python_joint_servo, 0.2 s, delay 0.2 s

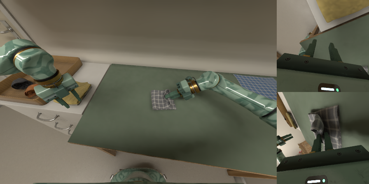R joints 62 56 -60 99 -87 70 6, 507 -169 831, 1 77 -63, -1 -63 -77, 11. L joints 128 66 -115 125 -113 99 -108, 423 292 910, -1 -1 -100, 72 -69 0, 40. Torso joints 225. Base. Head 0 50. Camera 194 0 1253, 64 0 -77, 0 -100 0
right.servo_j([1.085, 0.971, -1.046, 1.730, -1.523, 1.222, 0.108])
right.gripper.move(0.011)
left.servo_j([2.226, 1.155, -2.004, 2.186, -1.975, 1.735, -1.886])
left.gripper.move(0.040)
torso.move(0.225)
base.move(0.000, 0.000, 0.000)
head.move(0.000, 0.874)

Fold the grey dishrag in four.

right.servo_j([1.084, 0.985, -1.042, 1.723, -1.512, 1.237, 0.087])
right.gripper.move(0.014)
